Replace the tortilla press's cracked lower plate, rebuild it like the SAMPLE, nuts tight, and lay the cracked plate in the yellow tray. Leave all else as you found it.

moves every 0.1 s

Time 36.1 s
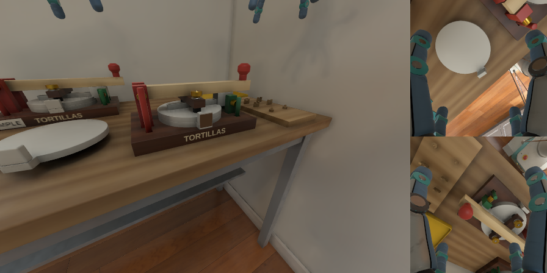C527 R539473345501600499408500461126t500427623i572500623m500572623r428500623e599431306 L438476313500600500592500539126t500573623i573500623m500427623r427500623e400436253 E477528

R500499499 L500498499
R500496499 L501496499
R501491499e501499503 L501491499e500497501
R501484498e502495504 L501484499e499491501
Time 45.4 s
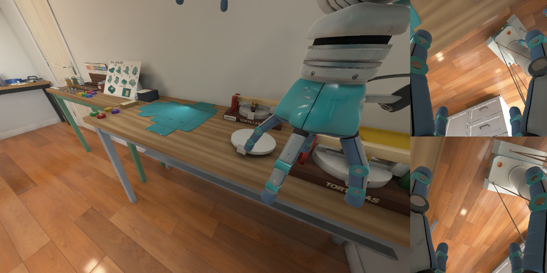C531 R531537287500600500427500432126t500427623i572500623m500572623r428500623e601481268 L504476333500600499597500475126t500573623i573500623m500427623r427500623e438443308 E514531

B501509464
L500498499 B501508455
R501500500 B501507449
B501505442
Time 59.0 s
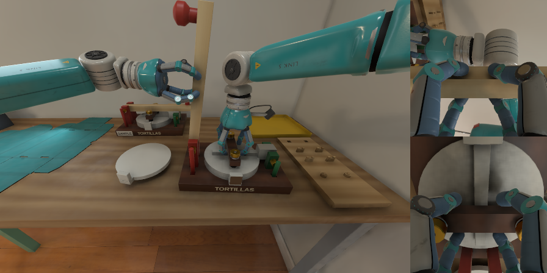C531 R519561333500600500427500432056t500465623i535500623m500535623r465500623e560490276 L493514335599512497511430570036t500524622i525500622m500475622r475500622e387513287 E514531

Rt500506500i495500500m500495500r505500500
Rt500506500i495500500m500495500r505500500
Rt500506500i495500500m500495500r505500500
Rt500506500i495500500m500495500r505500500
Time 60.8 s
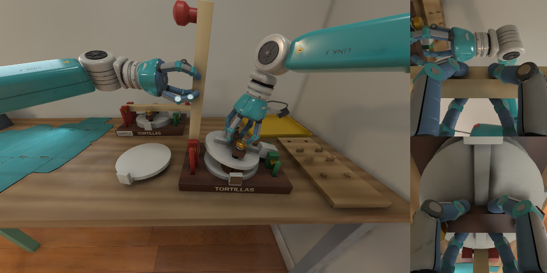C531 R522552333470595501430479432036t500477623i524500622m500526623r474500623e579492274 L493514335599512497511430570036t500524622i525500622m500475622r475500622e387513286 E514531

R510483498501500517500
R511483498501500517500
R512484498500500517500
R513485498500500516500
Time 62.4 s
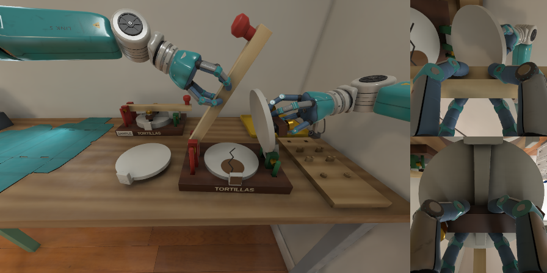C531 R544536332404529504477432430036t500477623i524500622m500526623r474500623e598510258 L509519334585553498539440570036t500524622i525500622m500475622r475500622e398489304 E514531

L518508498500500515500
L513507498501500512500
L508504498501500509500
L504501498
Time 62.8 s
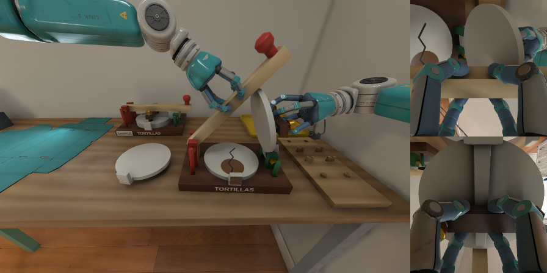C531 R544536332404528504477432430036t500477623i524500622m500526623r474500623e597510258 L515524334574568498550448569036t500524622i525500622m500475622r475500622e408483309 E514531

Rm499463476
Rm499463476
Rm499463476
Rm499463476
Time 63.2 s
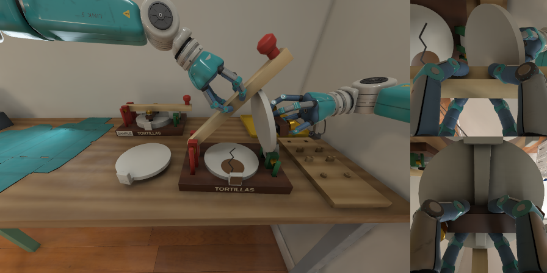C531 R544536332404528504477432430036t500477623i524500622m500526623r474500623e598510258 L516524334573568498550448569036t500524622i525500622m500475622r475500622e409483309 E514531

Rm499463476
Rm499463476
Rm498463476 Lt500481491i472499485m499528485r528499486
Rt500527485m498463476 Lt500493497i490500496m500511496r510500496
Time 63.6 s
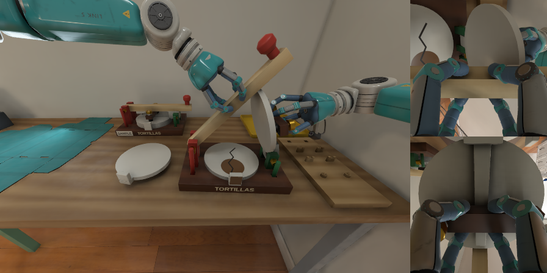C531 R544536332404528504477432430036t500477623i524500622m500526623r474500623e598510258 L516524334573568498550448569036t500524622i525500622m500475622r475500622e409483309 E514531

Rm498463476 Lt500501500i501500500m500499500r499500500
Rm498463476 Lt500502500i502500500m500498500r498500500
Rm498463476 Lt500503500i503500500m500497500r497500500
Rm498463476 Lt500503500i503500500m500497500r497500500
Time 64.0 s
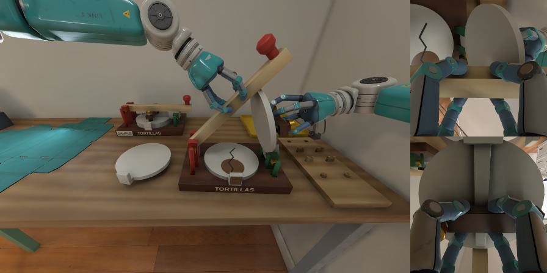C531 R544536332404528504477432430036t500477623i524500622m500526623r474500623e598510258 L516524334573568498550448569041t500527622i527500622m500472623r472500622e409483309 E514531

Rm498463476 Lt500510500i510500500m500490500r490500500
Rm498463476 Lt500510500i510500500r490500500
Rm498463476 Lt500507501i507500501r493500501
Rm498463476
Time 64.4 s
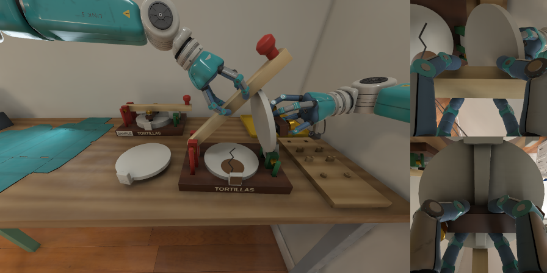C531 R544536332404528504477432430036t500477623i524500622m500526623r474500623e597510258 L516524334573568498550448569061t500537623i537500623m500463623r463500623e409483309 E514531

Rm498463476 Lm500499500
Rm498463476
Rm498463476
Rm498463476
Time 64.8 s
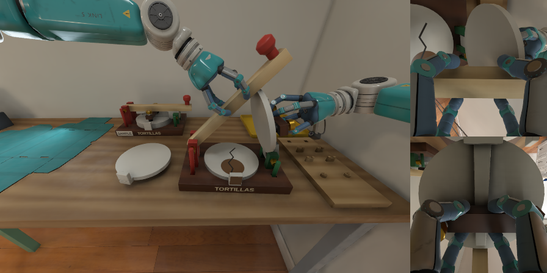C531 R544536332404528504477432430036t500477623i524500622m500526623r474500623e597510258 L516524334573568498550448569062t500538623i538500623m500462623r462500623e409483309 E514531

Rm498463476
Rm498463476r537500476
Rm498463476 L498498498
Rm498463476 L492492498
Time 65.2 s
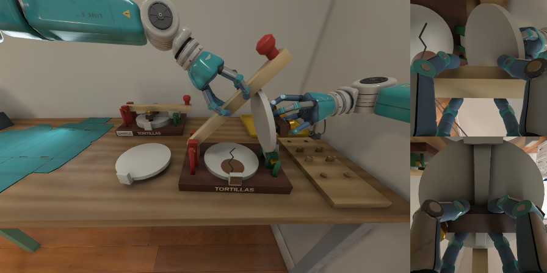C531 R544536332404528504477432430036t500477623i524500622m500526623r474500623e597510258 L516524334573568498550448569062t500538623i538500623m500462623r462500623e409483309 E514531

Rm498463476 L485485497500499501500
Rm498463476 L479482492502497504500
Rm498463476 L478484485503494508500
Rm498463476 L483491479503491511500
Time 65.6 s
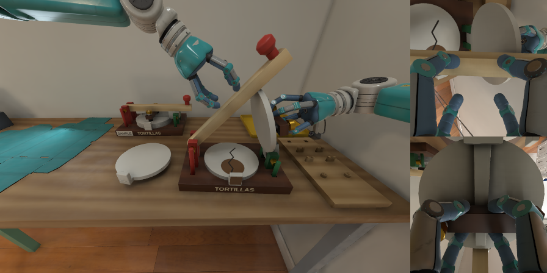C531 R544536332404528504477432430036t500477623i524500622m500526623r474500623e598510258 L508518331569573503550450571062t500538623i538500623m500462623r462500623e402475308 E514531

Rm498463476 L489498477503490513500
Rm498463476 L494504478503489514500
Rm498463476 L496507479503488513500e516484505
Rm498463476 L499509479502488513500
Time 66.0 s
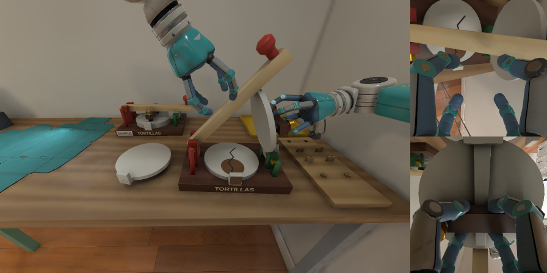C531 R544536332404528504477432430036t500477623i524500622m500526623r474500623e598510258 L504519323551584518546455576062t500538623i538500623m500462623r462500623e405466309 E514531

Rm498463476 L501511480502488513500
Rm498463476 L503514482502487513500
Rm498463476 L504518482501486512500
Rm498463476 L507521483500486511500
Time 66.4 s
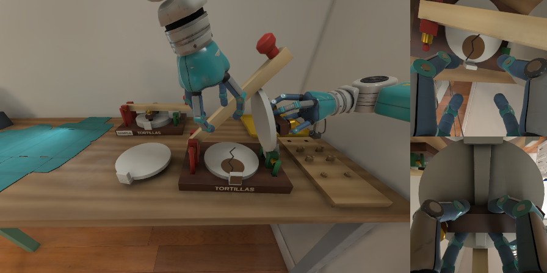C531 R544536332404528504477432430036t500477623i524500622m500526623r474500623e598510258 L505526315530591528538462584062t500538623i538500623m500462623r462500623e418465312 E514531

Rm498463476 L510525484500485510500
Rm498463476 L514529485500484508500
Rm498463476 L516533486499483507500
Rm497463476 L517535488499483505500
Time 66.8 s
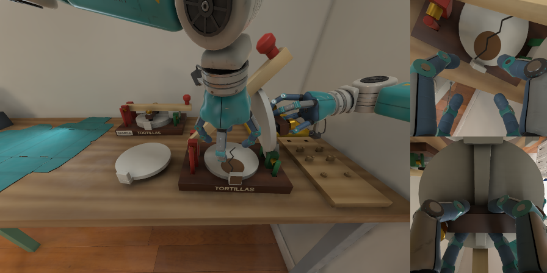C531 R544536332404528504477432430036t500477623i524500622m500526623r474500623e598510258 L510540310510594532522467592062t500538623i538500623m500462623r462500623e437473312 E514531

Rm497463476 L518535489499484503500
Rm497463476 L515529491500487501500e528521491
Rm497463476 L511520494500491500500e518513493
Rm497463476 L505510496
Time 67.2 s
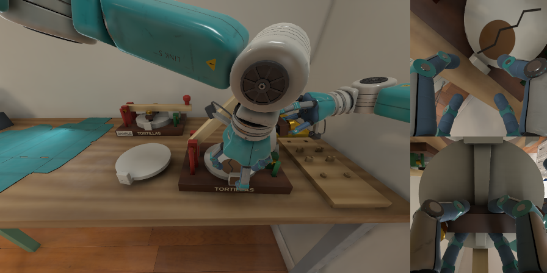C531 R544536332404528504477432430036t500477623i524500622m500526623r474500623e597510258 L517554306501595532504468595062t500538623i538500623m500462623r462500623e450483309 E514531

Rm497463476
Rm497463476
Rm497463476
Rm497463476 L499499499t500496500i495500500m500504501r505500500
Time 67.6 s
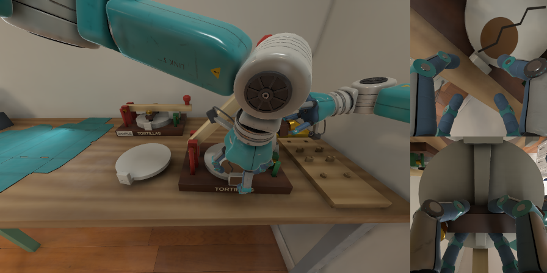C531 R544536332404528504477432430036t500477623i524500622m500526623r474500623e597510258 L517555306501595532503468595062t500538623i538500623m500462623r462500623e450484309 E514531

Rm497463476 L499505502t500495500
Rm497463476 L499512505t500495500i494500500m500505500r505500500
Rm497463476 L499515505501499500500t500495500i494500500m500506500r506500500
Rm497463476 L499515505t500495500i494500500m500506500r506500500
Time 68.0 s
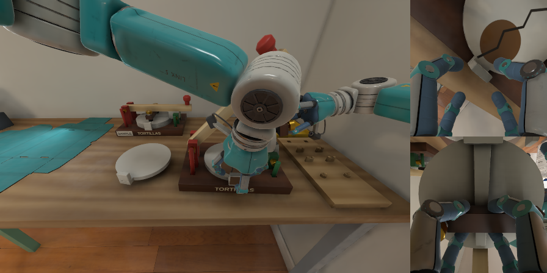C531 R544536332404528504477432430036t500477623i524500622m500526623r474500623e597510258 L517559308501595532503468595053t500533623i532500623m500466623r467500623e450486308 E514531

Rm497463476 L500513504500500500500t500495500i494500500m500505500r506500500
Rm497463476 L499510503t500495500i494500500m500506500r506500500
Rm497463476 L499506501t500495500i494500500m500506500r506500500
Rm497463476 Lt500495500i494500500m500506500r506500500
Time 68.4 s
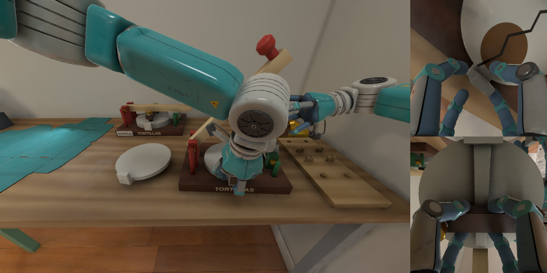C531 R544536332404528504477432430036t500477623i524500622m500526623r474500623e597510258 L517565310500595532503468595040t500526623i526500624m500473623r473500623e450489307 E514531

Rm497463476 Lt500495500i494500500m500506500r506500500
Rm497463476 Lt500495500i494500500m500506500r501500500
Rm497463476 Lt500495500i494500500m500506500
Rm497463476 Lt500495500i499500499m500506500r499500499
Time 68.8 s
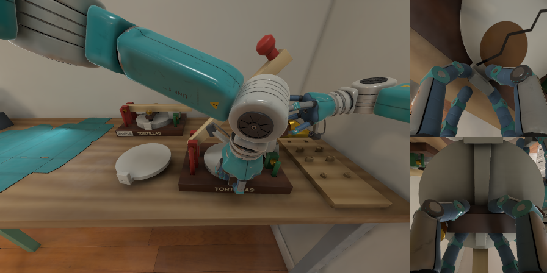C531 R544536332404528504477432430036t500477623i524500622m500526623r474500623e597510258 L517565310501595532503468595026t500520623i520500624m500480624r476500624e450490307 E514531

Rt499526486m497463476 Lt500495500m500506500
Rm497463476 Lt500495500i500500499m500506500
Ri466500478m497463476r537500475 Lt500495500m500506500
Rm497463476 Lt500495500m500506500
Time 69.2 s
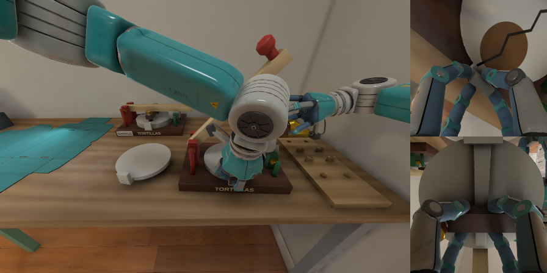C531 R544536332404528504477432430036t500477623i524500622m500526623r474500623e597510258 L517565310501595532503468595015t500514623i520500623m500486624r476500623e450490307 E514531

Rm497463476 Lt500499500m500506500
Rm497463476 Lm500505499
Rm497463476 Lt500483490i477500488m500523484r523500489
Rm497463476 Lt500469476i460500468m500538462r540500470
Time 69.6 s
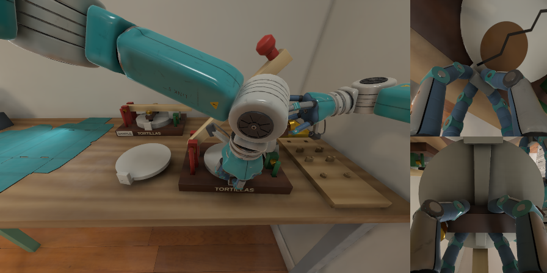C531 R544536332404528504477432430036t500477623i524500622m500526623r474500623e597510258 L517565310501595532503468595007t500512623i518500623m500491623r478500622e450489307 E514531

Rm497463476 Lt500463463i454500450m500543442r547500453
Rm497463476 Lm500542445r546500454
Rm497463476 Lt500464464i456500451r545500455
Rm497463476 L500496499i456500452r545500456
